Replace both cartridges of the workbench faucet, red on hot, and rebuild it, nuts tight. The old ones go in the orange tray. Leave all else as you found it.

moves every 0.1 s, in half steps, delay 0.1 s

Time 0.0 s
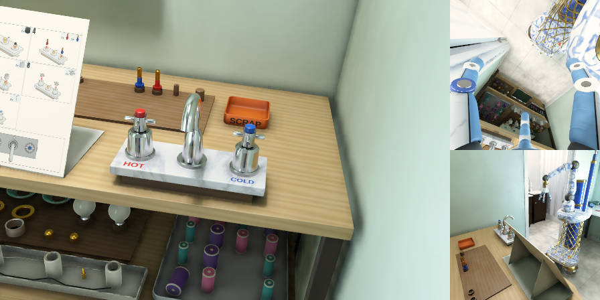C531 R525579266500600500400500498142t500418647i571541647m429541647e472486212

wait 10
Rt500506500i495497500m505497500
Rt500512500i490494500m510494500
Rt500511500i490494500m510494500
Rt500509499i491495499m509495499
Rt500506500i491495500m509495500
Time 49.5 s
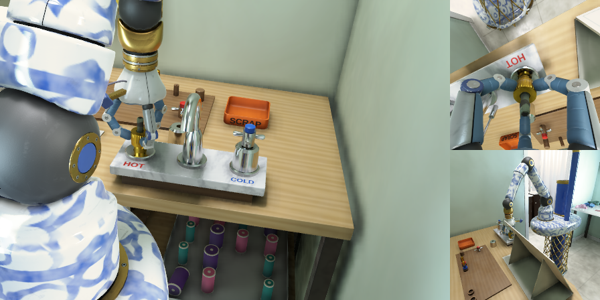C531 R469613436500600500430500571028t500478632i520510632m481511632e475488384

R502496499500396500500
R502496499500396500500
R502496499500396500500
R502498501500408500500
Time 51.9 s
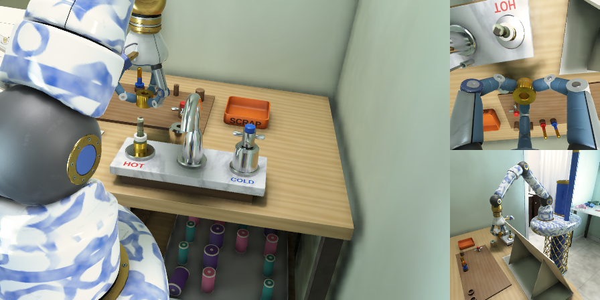C531 R468607462500600499434500575028t500477632i519510632m481510632e477499398

R498568535
R499578518502502501500
R500572506502500501500i491494495m509496495
R500558500
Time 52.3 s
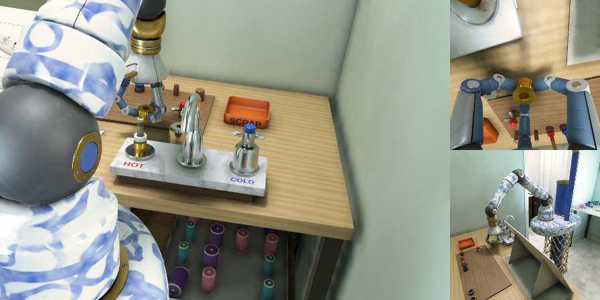C531 R467622469500600499438501579028t500477632i519510632m481510632e477509407

R501538498
R500524500t500505498i493495496m507497497
R500510500t500502499i497498499m502499499
Rt500499500i500501500m499500500
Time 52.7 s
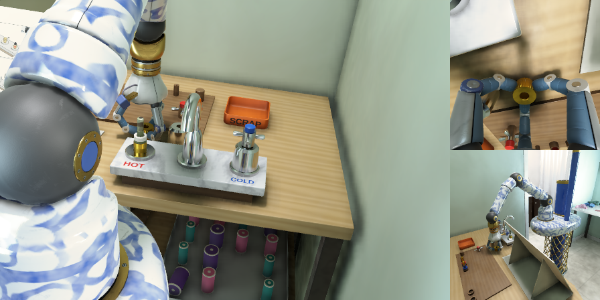C531 R467630469500600500438500579028t500477632i519510632m481511632e477513409

Rt500499500i501501500m499500500
R500500500t500498499i502501499m499501499
Rt500498499i502501499m498501499
Rt500494500i505503500m495503500
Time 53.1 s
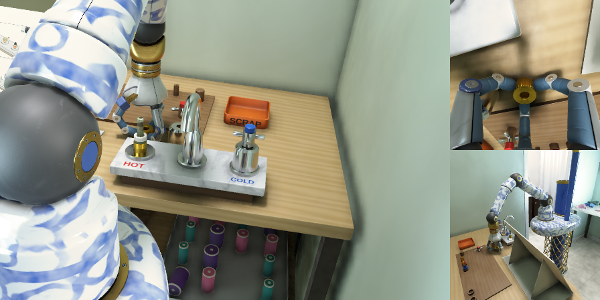C531 R467630469500600500438500579033t500475632i521512632m479511632e477513409

Ri505503501m495503501
R500498500t500496501m496503501
R500490500i503502500
R501476498
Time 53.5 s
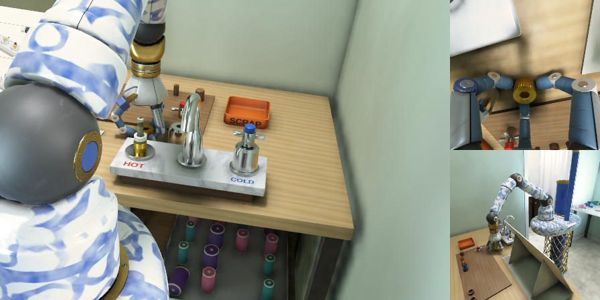C531 R467629469500600500438500579044t500469632i526515633m474515633e477512409

R501454498
R501432498
R502422488
R502422473t500501500i498499500m502499500
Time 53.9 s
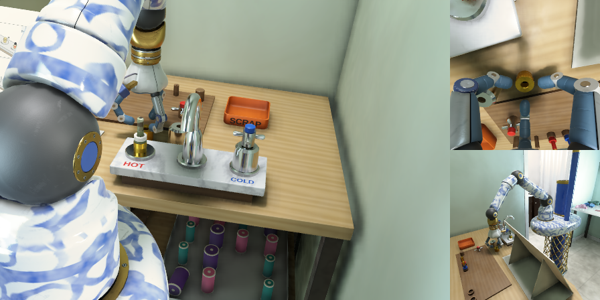C531 R467616468500600500438500579046t500469632i527516632m473515633e477505403

R502434451t500503500i496498500m504498500
R504446430t500503500
R506452416t500504500i497498500
R508454412i498499499m502499499
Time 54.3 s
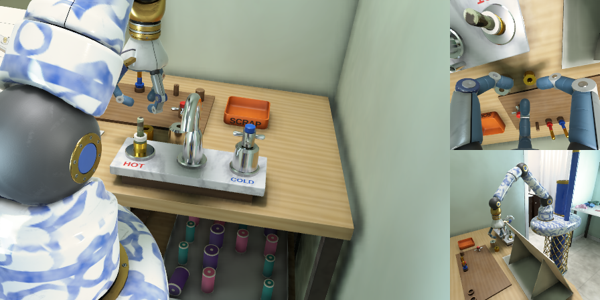C531 R468605457500600501438499579039t500472632i524514632m477513633e476492389

R506462418t500501500i499499500m501500500
R504470430i498499499m502499499
R504488445i500500501m500500501
R503508457
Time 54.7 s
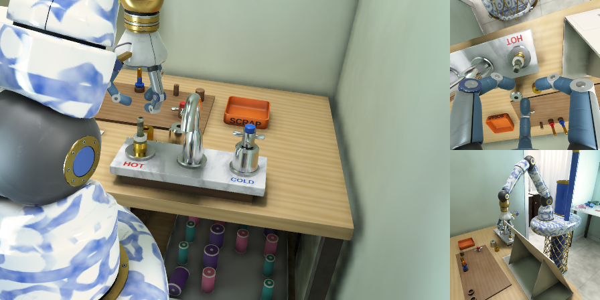C531 R469597439500600501438499579035t500474632i522513632m478513632e474483376

R501536475
R502558488
R501562498
R500554500t500502501i498499500m502498500
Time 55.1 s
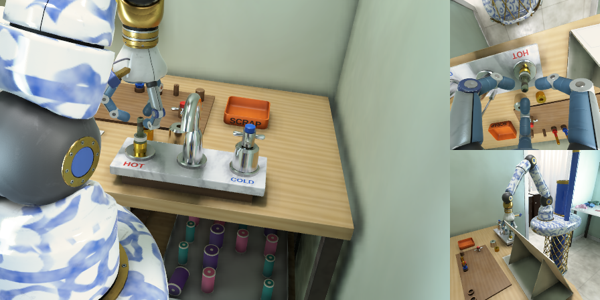C531 R469608436500600500438500579036t500474632i523513633m478513633e475486380

R501536498t500505501i495497500m505497500
R501522498t500505500
R500510500t500504500i495497500m505497500
Rt500504500i495497500m505497500
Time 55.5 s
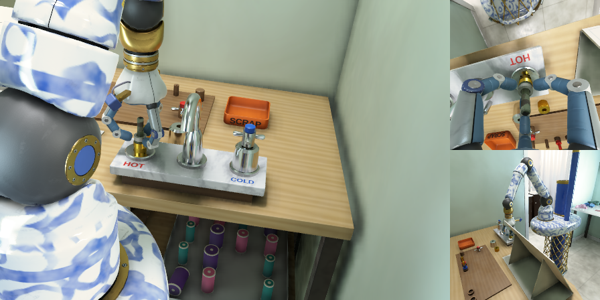C531 R469613436500600500438500579027t500478633i519511633m482510633e476488384

Rt500503500i495497500m505497500
Rt500504499i495497499m505497499
R500500500t500500499i498499498m502499498
Rt500502498i496498497m505498496
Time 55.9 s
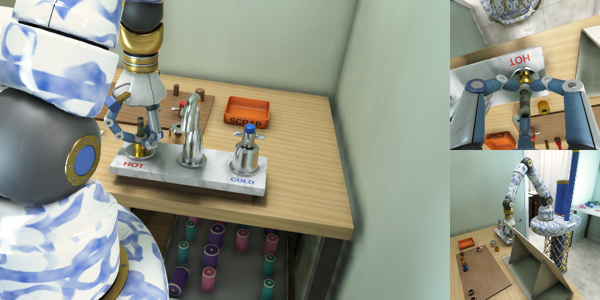C531 R469613436500600500438500579020t500481633i515509634m485508634e476488384

Rt500502498i495497496m506497496
Rm505497497
hold
hold
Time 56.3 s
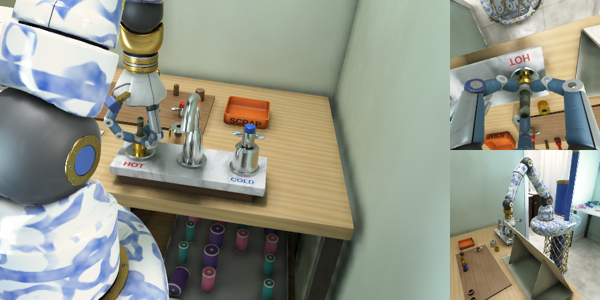C531 R469614436500600500438500579019t500481632i515508632m486508633e476488384

R500486500
R500470500
R501446498
R500430500
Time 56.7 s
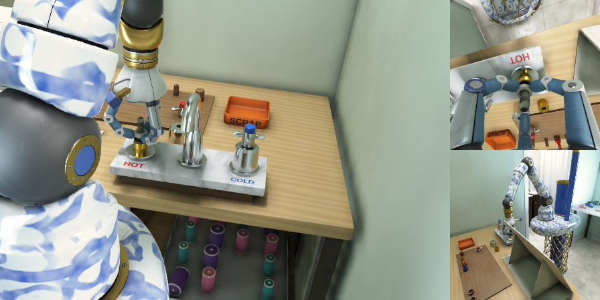C531 R469607436500600500438500579019t500481632i515508632m485508633e475485380

R499430510
R499446523
R502476549
R501502573
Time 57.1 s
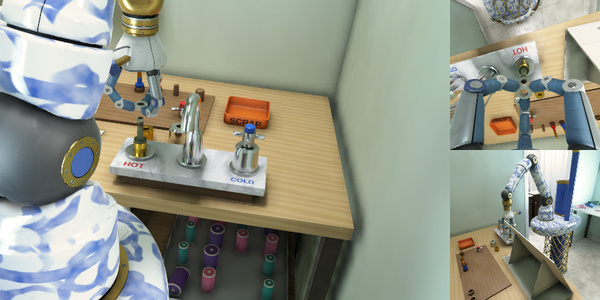C531 R469596441500600500438500579019t500481632i515508632m485508633e474483377

R500522592
R501530602
R501532607e517566582
R501532607
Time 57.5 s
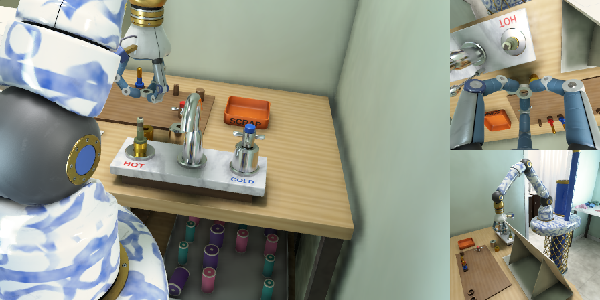C531 R469601459500600499438501579019t500481632i515508632m485508633e477495394

R501532607
R500534604
R501540594
R502550578
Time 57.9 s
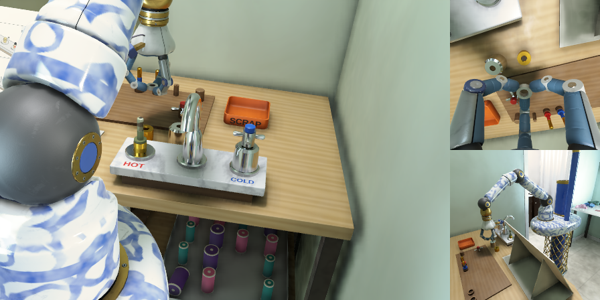C531 R470609484500600499438501579019t500481632i515508632m485508633e476514410

R500566550
R499578525
R502572509
R501558502
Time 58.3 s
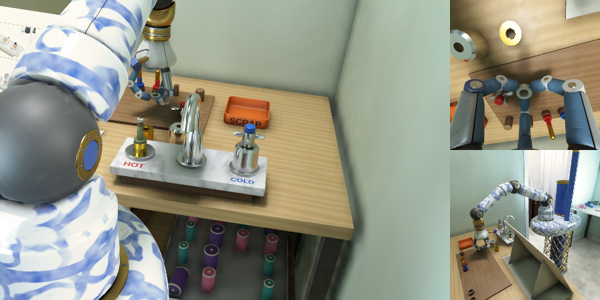C531 R470622491500600499438501579019t500481632i515508632m485508633e475527417

R500540500
R500524500t500502499i497498499m504498498
R500512500t500501500i499499500m501499500
Rt500499500i501500500m499500500
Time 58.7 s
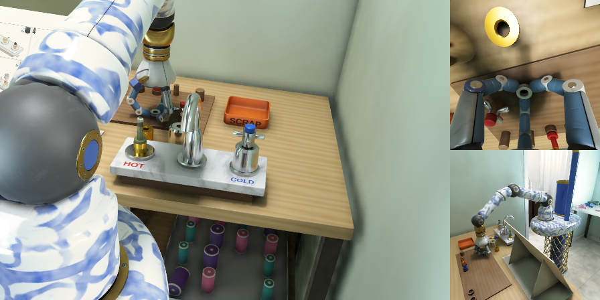C531 R470630491500600500438500579020t500481632i516508633m485508633e475530419

R501500498t500498500i501501500m499501500
Rt500498500i501501500m498501500
Rt500498500i502502500m498501500
Rt500495500i506504500m493504500
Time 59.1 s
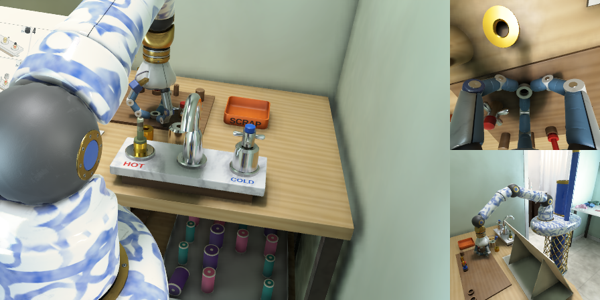C531 R470630491500600500438500579024t500478633i517509633m484509633e475530418

Rt500495500m493505500
Rt500496500m495504500
R500490500m498502500
R500476500
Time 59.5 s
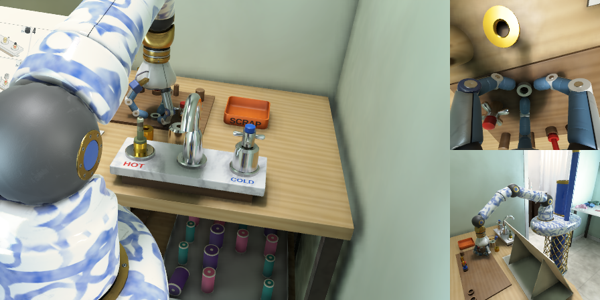C531 R470630491500600500438500579036t500474633i522512633m478513633e475530418

R500450500t500501500
R501426498t500501500
R499416489
R499422477t500502500i498499500m501499500
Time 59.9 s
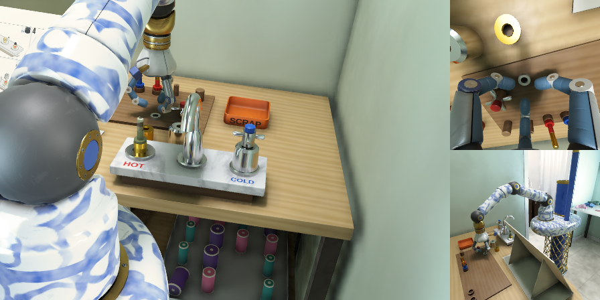C531 R470616490500600500438500579036t500474633i522513633m478513633e475521415

R498438451i498499499m502499499
R500456425t500504498i494497497m506497497
R502464404t500503500i498499500m503498500
R499468398t500502499i496498499m503498499
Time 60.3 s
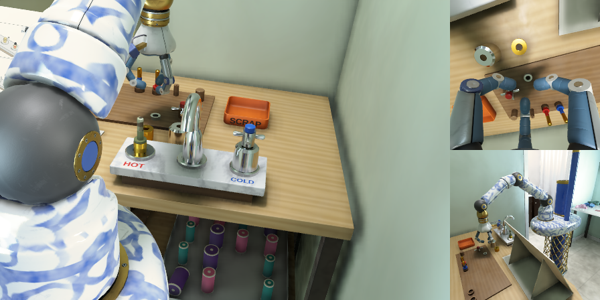C531 R470606478500600501438499579029t500477632i519511631m481511631e477504403

R498472395t500499501i501501501m499500501
R499472393t500501499i498499499m502499499
R500472396t500500501i501501501m499500501
R499474399
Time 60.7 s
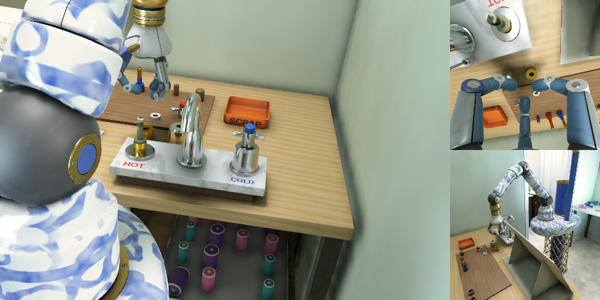C531 R469599456500600501438499579026t500478632i518510631m482510631e475489386

R499478412m499501501
R499484429
R500504452
R500526471
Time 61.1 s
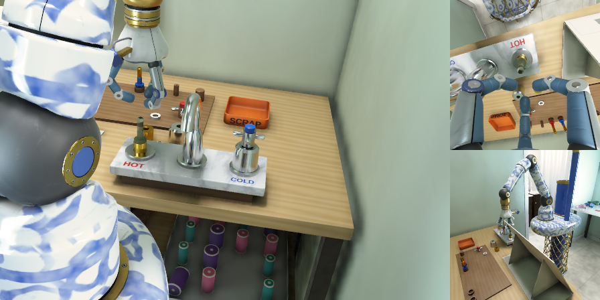C531 R469596437500600501438499579028t500478633i519511632m481511632e473482374

R500544485e513510519
R500552494t500502500i499499500m501499500e518518530
R500544500t500505500i496497500m504498500
R499528502t500505500
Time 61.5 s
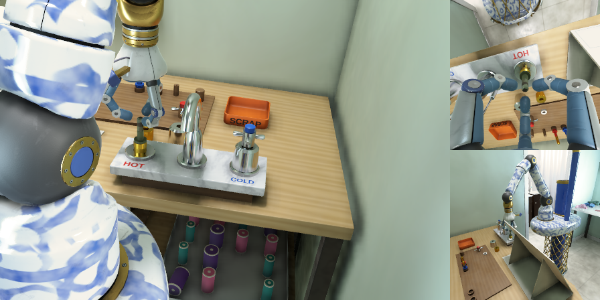C531 R469605436500600500438500579026t500479633i518511632m482511632e475485379

R500512500t500504500i496498500m504498500
Rt500504500i496498500m504497500
Rt500504500i496498500m504497500
R500500500t500504500i496498500m504497500
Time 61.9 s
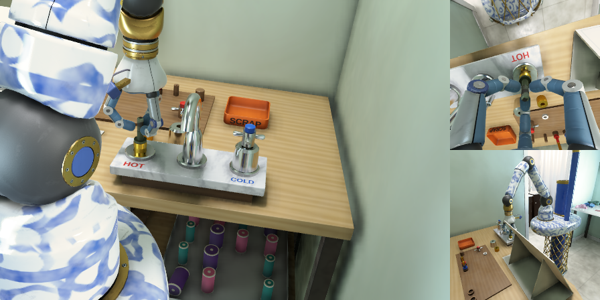C531 R469607436500600500438500579013t500485633i513507633m487507632e476485380

Rt500504500i496498500m504498500
Rt500505500i496497500m504498500
Rt500501499i498499499m502499499
Rt500504496i493496494m507496494
Rt500508493i489493490m511493490
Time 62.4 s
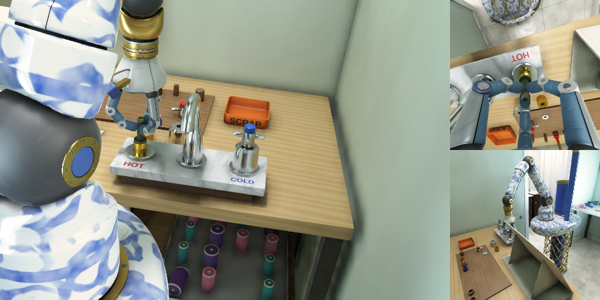C531 R469607436500600500438500579007t500488632i510506632m490506632e476485380

Rt500509493i488493489m512493489
Ri488493491m512493491
R500488500
R500474500
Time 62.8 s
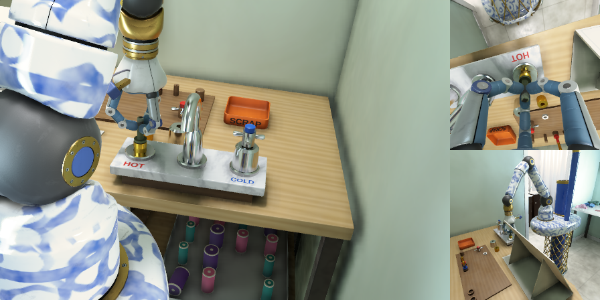C531 R469607436500600500438500579006t500489632i510506632m490506631e475485379

R502452501
R503432503
R514430515501500498500
R531440530502500499500
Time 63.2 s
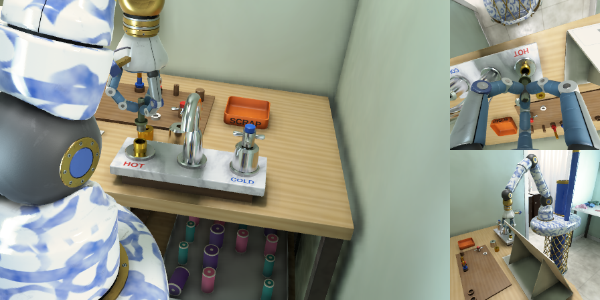C531 R471594437500600501438500579006t500489632i510506632m490505632e473481372

R554456556504500499500
R575470577505500497500
R589494587505500497500
R594514591507500496500
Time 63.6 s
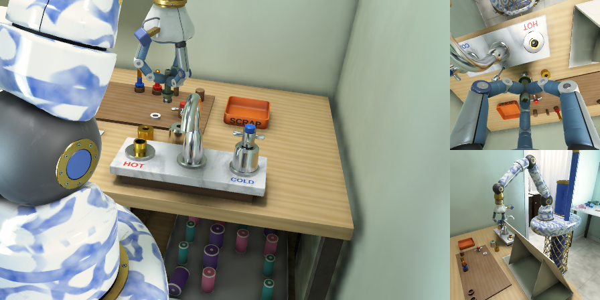C531 R485588452501600503438498579006t500489632i510506632m490505632e479486378

R595524593509500497500
R595526593509500497500
R595528593507502496500
R593528593508502494500
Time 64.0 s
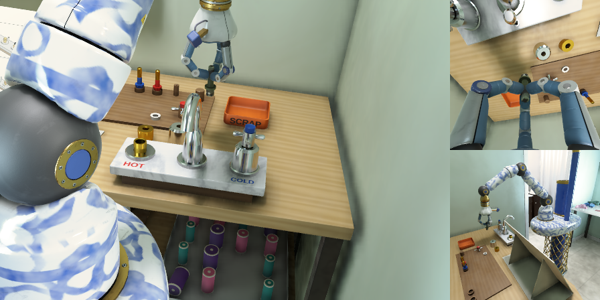C531 R506593472503600508439496579006t500489632i510506632m490505631e490499393

R587528587510500495500
R579526578509500497500
R566528566507500496500
R550536555
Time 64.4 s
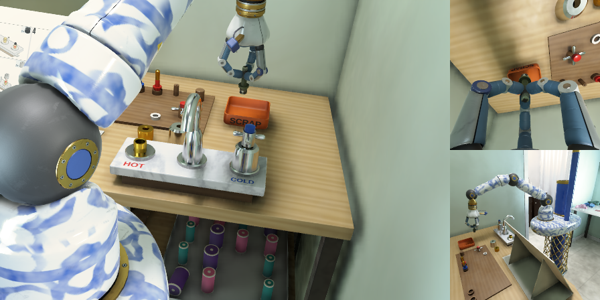C531 R523599488505599512439494579006t500489632i510506632m490505631e496518405

R532540539505500497500
R518542524
R509532513
R504522507
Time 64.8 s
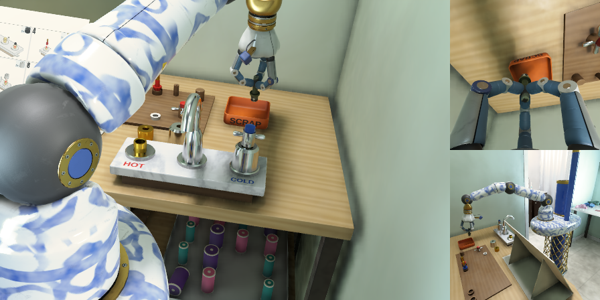C531 R528607494506599514439493579006t500489632i510506632m490505631e498529410

R501512504
hold
hold
hold
R503506503502500499500
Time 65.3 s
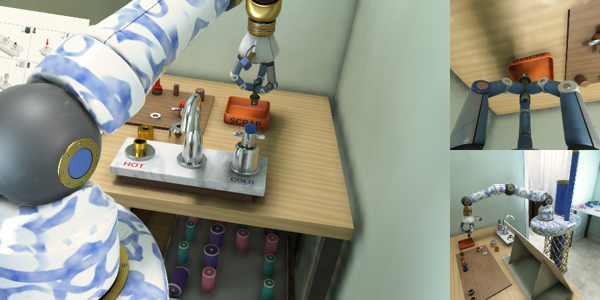C531 R528608495506599514438493579006t500489632i510506632m490505631e498530410

R508516509505500497500
R511530512507500498500
R511540512507500498500
R507542506505500497500
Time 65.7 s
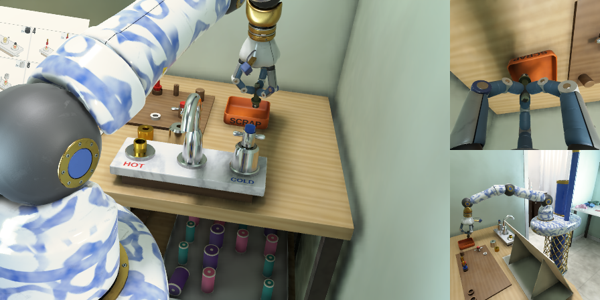C531 R530614497508598518438491578006t500489632i510506632m490505631e499533411

R501534502
R500524500
R500516500t500506496i491495493m509495493
R500508500t500502499i497498498m503498498
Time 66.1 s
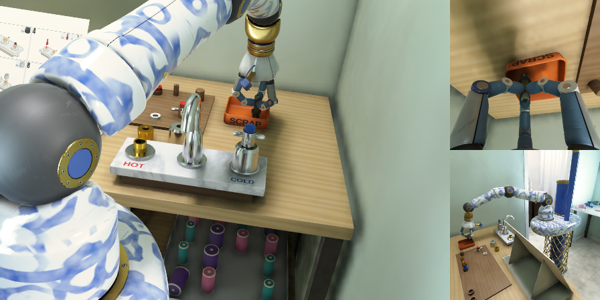C531 R530620498509598519438490578006t500489632i510506632m490505631e499536412

R500502500t500499500i501500500m499500500
R503498505t500499500i501501500m499501500
R505498510t500498500i501501500m499501500
R505500512
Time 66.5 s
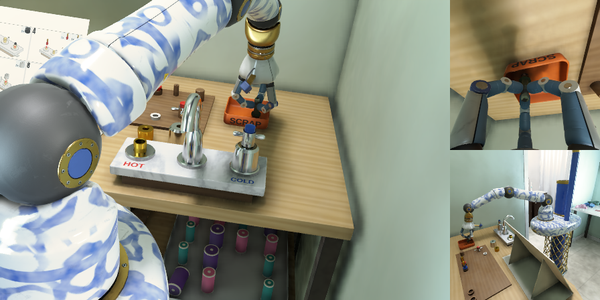C531 R531620499509598519438490578010t500487632i511507632m489507632e499538412

R503500509t500498499i502501499m498501499
Rt500493500i507504500m493504500
R499500502t500493500
Rt500494501
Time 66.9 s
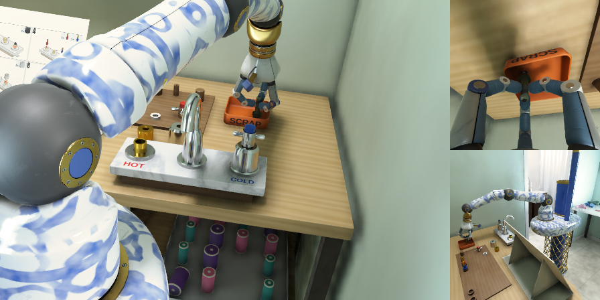C531 R531620500509598519438490578022t500481632i516510632m484509632e498541413

hold
hold
Ri501500500
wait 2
R500486500
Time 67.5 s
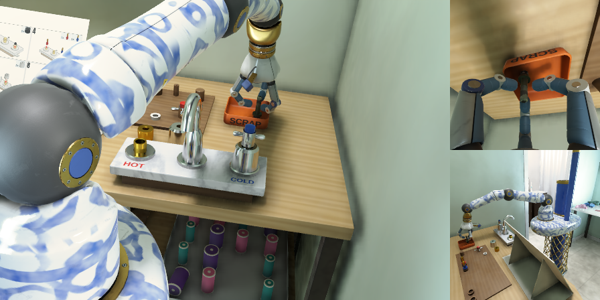C531 R531620500509598519438490578027t500478633i519511632m482511632e498541413

R501472498
R498456493
R493446488
R488448486
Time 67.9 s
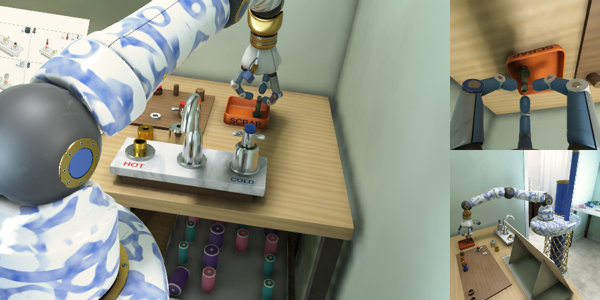C531 R531612499509598519438490578028t500478633i519511632m482511632e498534411

R479458487500496500500
R463470499501486498500
R445480511502474494500
R420486524503462490500
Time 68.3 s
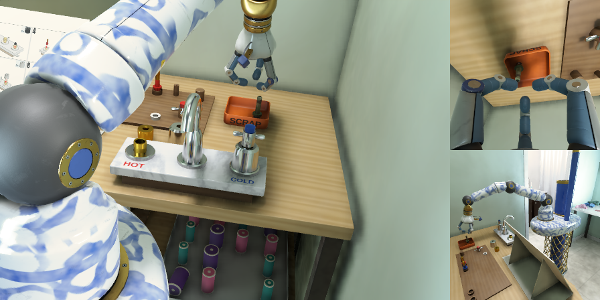C531 R521605499509597522428491569028t500478633i519511632m482511632e496525409

R399486530505452489500
R385486536506446487500e467480505
R380486537506446487500e466488509
R387488537507448490500e462490509
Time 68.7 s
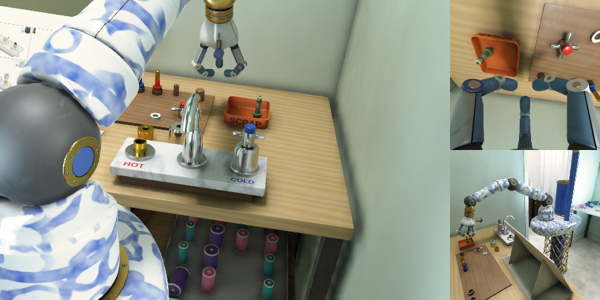C531 R496602507508595529406497535028t500478633i519511632m482511632e488520410

R396488533507452490500e463496512
R407488531505456491500
R419492526505462491500
R430494523504466493500
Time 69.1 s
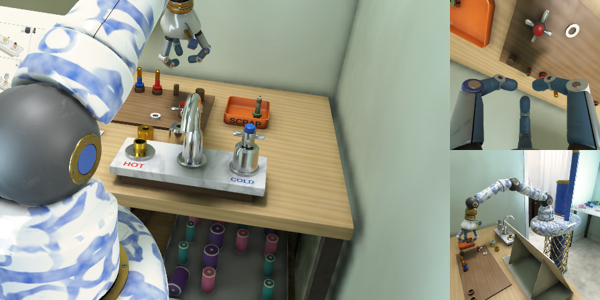C531 R477600514505594535400503504028t500478633i519511632m482511632e480520413

R440496520504472495500
R455502518503478497500
R468512517503482497500
R480522517503488497500
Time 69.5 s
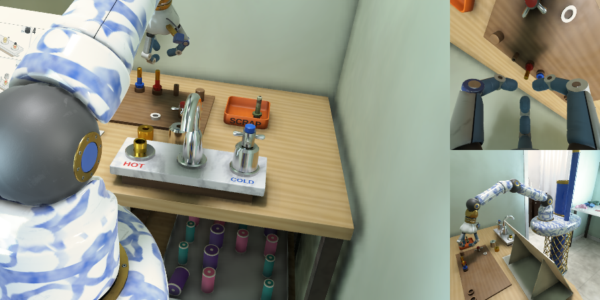C531 R468601518502593537401506488028t500478633i519511632m482511632e476524415

R487526515
R495522511
R500514506
hold
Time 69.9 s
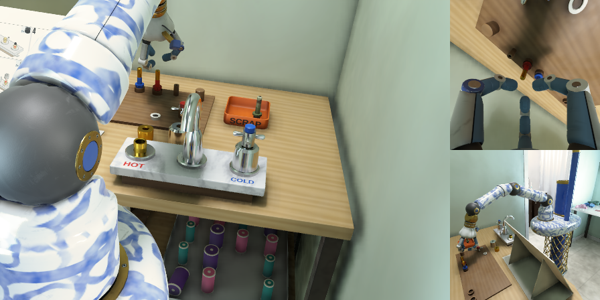C531 R467605520502593537401507487028t500478633i519511632m482511632e475528418

R499500502
hold
R500500500
R500502500
R500510506
